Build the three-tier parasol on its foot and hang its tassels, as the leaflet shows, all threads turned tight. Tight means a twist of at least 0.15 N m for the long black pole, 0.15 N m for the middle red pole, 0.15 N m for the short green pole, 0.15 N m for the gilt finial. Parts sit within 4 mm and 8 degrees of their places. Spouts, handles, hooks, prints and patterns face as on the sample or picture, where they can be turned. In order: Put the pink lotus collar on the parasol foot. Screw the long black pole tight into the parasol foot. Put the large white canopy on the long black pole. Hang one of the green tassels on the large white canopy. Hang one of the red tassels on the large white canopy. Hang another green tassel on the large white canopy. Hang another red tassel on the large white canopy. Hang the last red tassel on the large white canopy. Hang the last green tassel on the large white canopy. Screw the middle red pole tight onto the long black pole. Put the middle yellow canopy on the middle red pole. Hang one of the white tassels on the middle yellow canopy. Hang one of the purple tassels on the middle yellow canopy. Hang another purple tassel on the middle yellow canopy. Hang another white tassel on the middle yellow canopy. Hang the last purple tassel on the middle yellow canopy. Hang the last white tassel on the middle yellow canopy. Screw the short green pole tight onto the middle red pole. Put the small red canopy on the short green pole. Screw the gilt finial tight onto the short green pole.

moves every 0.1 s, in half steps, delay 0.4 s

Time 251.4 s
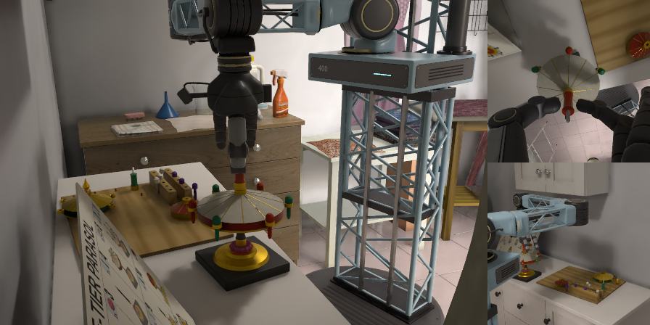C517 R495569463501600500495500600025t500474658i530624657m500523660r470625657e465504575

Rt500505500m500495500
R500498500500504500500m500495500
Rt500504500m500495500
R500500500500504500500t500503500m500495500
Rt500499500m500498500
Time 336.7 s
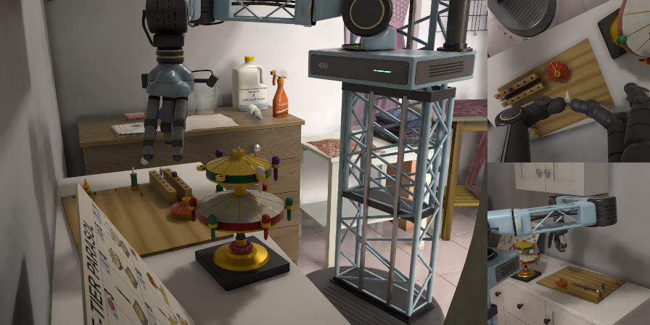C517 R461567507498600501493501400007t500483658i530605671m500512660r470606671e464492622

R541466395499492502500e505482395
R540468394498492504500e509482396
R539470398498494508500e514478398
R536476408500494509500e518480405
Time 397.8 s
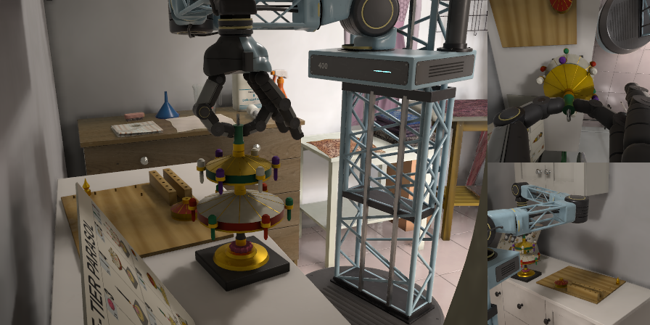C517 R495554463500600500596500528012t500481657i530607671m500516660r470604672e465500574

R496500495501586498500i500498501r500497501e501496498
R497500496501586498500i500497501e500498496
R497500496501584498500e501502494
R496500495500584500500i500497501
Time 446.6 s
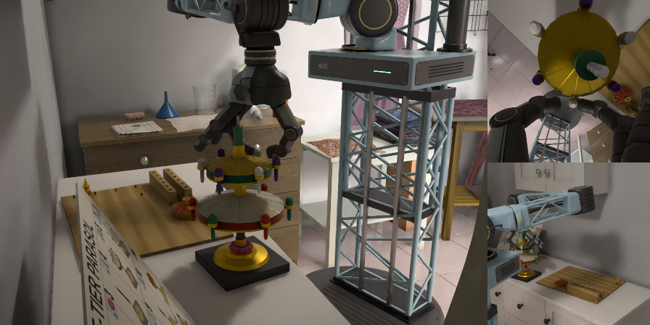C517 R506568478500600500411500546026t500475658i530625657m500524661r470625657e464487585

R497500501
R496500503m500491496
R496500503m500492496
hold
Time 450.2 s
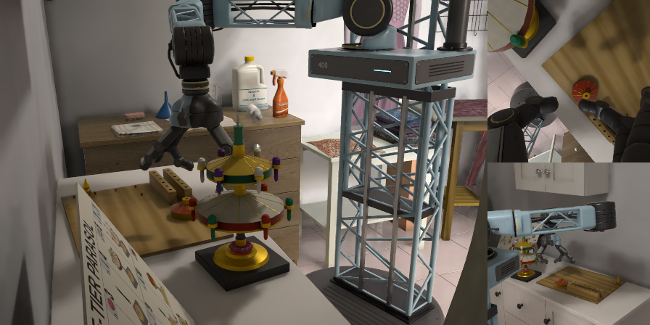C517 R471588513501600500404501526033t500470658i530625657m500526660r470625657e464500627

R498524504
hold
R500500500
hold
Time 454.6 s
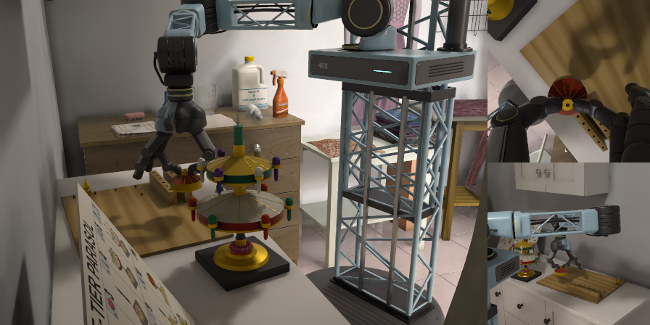C517 R462589522500600499402500522016t500478658i530606670m500517660r470606670e467499636

R542424427500518500500e494460428
R540426426501518498500e496458427
R539426428501518498500e500456425
R540426426500518500500t500503499i500499501m500496498r500499501e503456424
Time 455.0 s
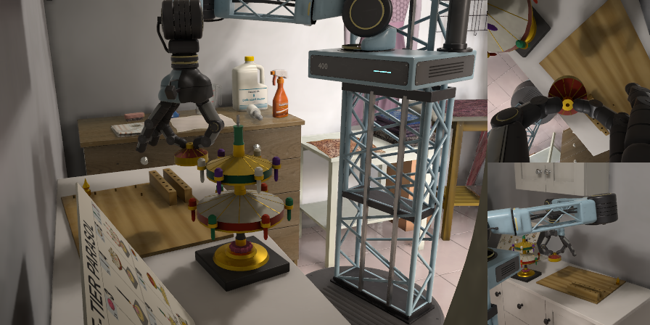C517 R468571512500600500405500530016t500478658i530606670m500517660r470606670e465490627

R540426426500518500500e506456426
R542426427500518500500e509456425
R539426428500518500500e512456427
R540426426500518500500e516456424
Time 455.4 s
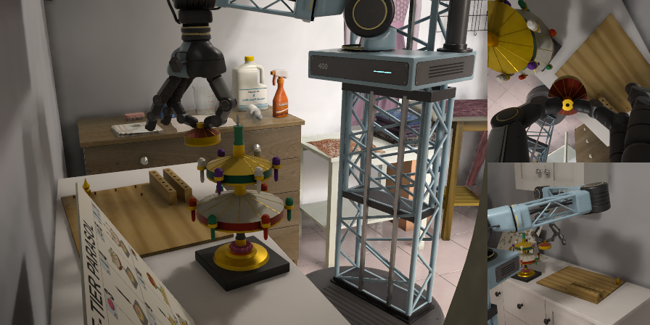C517 R476556497500600500409500542016t500478658i530606670m500517660r470606670e464481612

R543438421498518499500e519462419
R546456420498516499500e519474415
R539500432500514500500e512496427
R528538449500512500500e506516444
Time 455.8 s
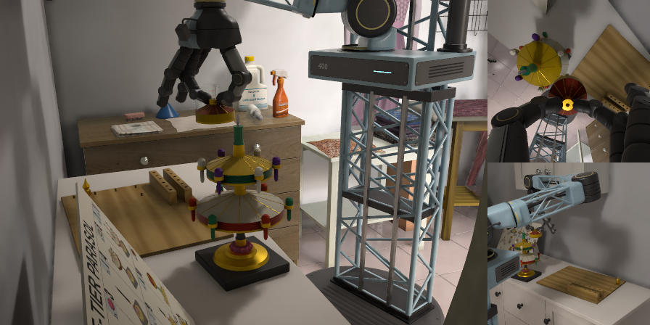C517 R484541482500600500416500554015t500478658i530606671m500517660r470606671e466472596

R514554474500508500500e499524472
R505544491498504499500e497520489
R502524501e496512503
R499508502e497506505
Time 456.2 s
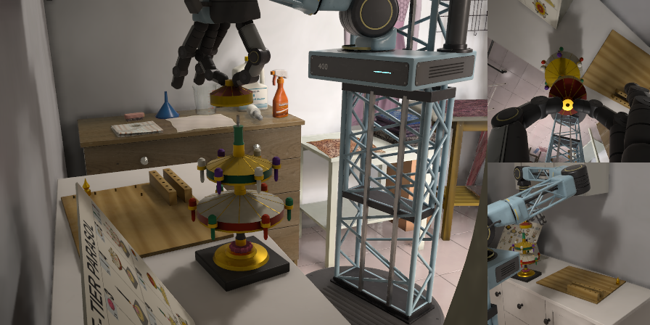C517 R493532466500600500422500563015t500478658i530606671m500517660r470606671e470466580

hold
hold
hold
hold
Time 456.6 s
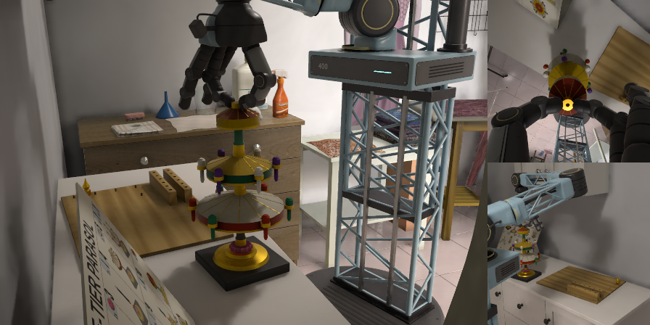C517 R495541463500600500425500566015t500478658i530606671m500517660r470605671e469470576

hold
R500502500
R500506500500502500500
R500510500
R500512500500502500500
R500512500
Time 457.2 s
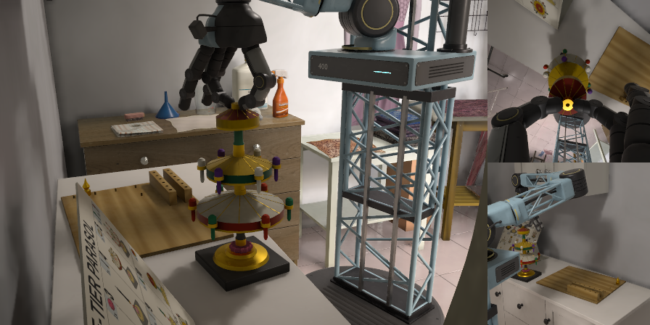C517 R495541463500600500425500566015t500478658i530606671m500517660r470605671e469470576

R500512500
R502512501
R502512501
R500512500e497512496
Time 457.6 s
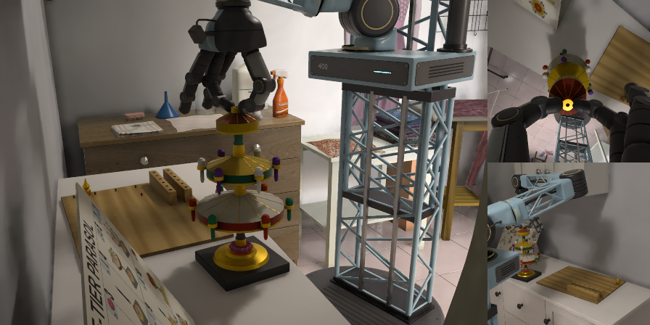C517 R495543463500600500426500567015t500478658i530606671m500517660r470605671e469471576

R500512500
R500512500
R500512500
hold
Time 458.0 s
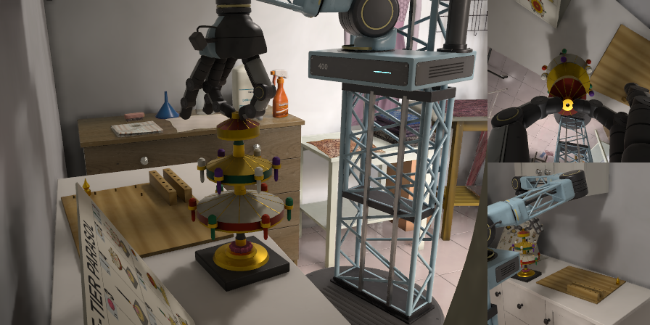C517 R495546463500600500426500567015t500478658i530606671m500517660r470605671e469472576

hold
hold
hold
R500500500500498500500t500501500m500498499
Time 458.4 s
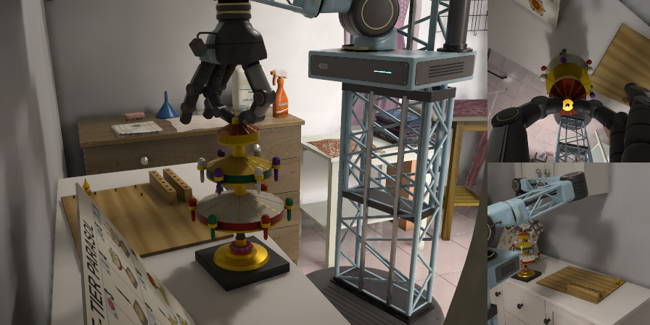C517 R495548463500600500426500567015t500478658i530606671m500517660r470605671e469473575

Rt500499500m500501500
R500500500500500500500
R499500502500502500500t500499500m500501500
Rt500499500m500501500
Rt500497500m500503500
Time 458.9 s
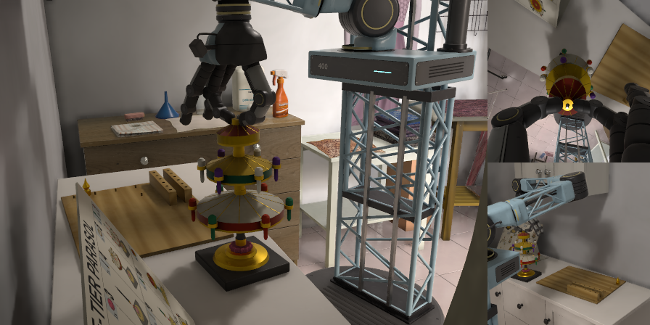C517 R495548463500600500426500567015t500478658i530606671m500517660r470605671e469474575

Rt500492501i500505497m500507500r500505497
Rt500492500i500512492m500508500r500512492
Rt500495500i500514490r500514490
Rt500499499i500512491r500512491
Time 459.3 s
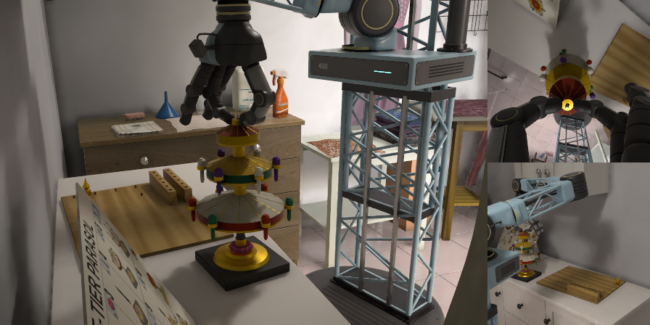C517 R495548463500600500426500567018t500477658i530606671m500518660r470605671e469473576

Ri500508494r500508494
R502490501t500501500i500505496r500505496
R502470501e503490499
R496456507500488500500t500502500m500499499r500501499e501486510
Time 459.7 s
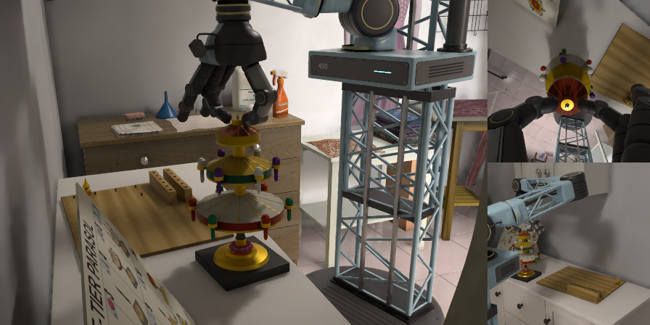C517 R495548463500600500426500567033t500470658i530616664m500526661r470616664e469473576

R484452521500466500500e498488524
R474468536500446500500t500501500e492500539
R465494547500436500500e487516550
R461518554500430500500r500502498e484530555
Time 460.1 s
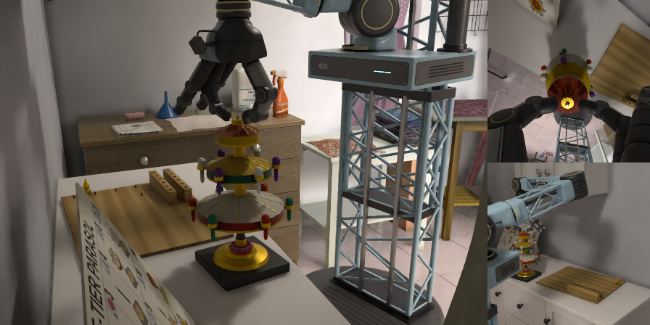C517 R495546463500600500426500567033t500470658i530624658m500527661r470624658e469472576

R460528553500426500500e484536559
R461532554500422500500e485540556
R461534554500422500500e487540557
R459534555502422501500e490536556
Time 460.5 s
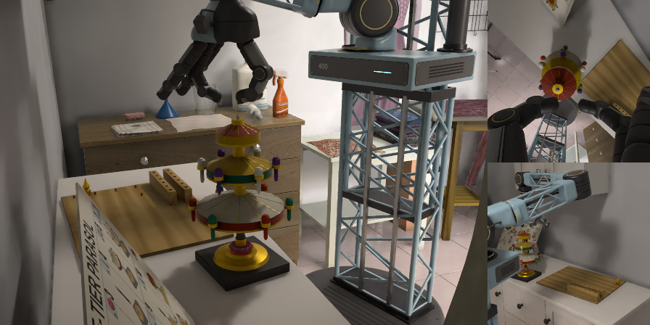C517 R490540469500600500408500540031t500472658i530624657m500526660r470623659e467472583

R459532555501422503500e492538557
R457532554499422502500e494534556
R458534552500424500500e496532557
R456532551500424500500e498532554
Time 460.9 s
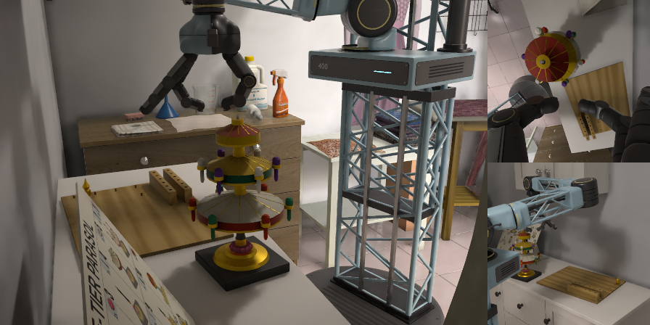C517 R481547482501600500402500480031t500472658i530624657m500526660r470623659e464482598

R457532549502424501500e500528550
R457530549501424503500e502526551
R454532550503424506500e503520549
R454532550504424509500e504518548
